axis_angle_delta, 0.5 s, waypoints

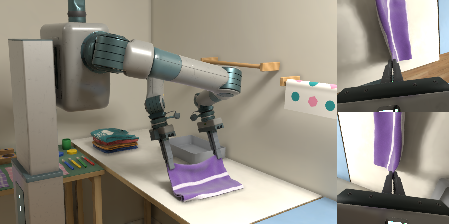R 641 -111 103, 10 -31 -94, 4 95 -31, 6. L 386 -111 104, 10 -31 -95, -3 -95 31, 5. Base. Camera -433 -1321 631, 54 82 -20, 83 -55 1

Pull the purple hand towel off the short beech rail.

right position: 0.0 8.9 -7.4; rotation: -1.00 -0.01 -0.09 15.9; gripper: 0.5
left position: 0.0 8.8 -7.4; rotation: -1.00 -0.01 -0.10 16.3; gripper: 0.0
base: 0.0 0.0 0.0
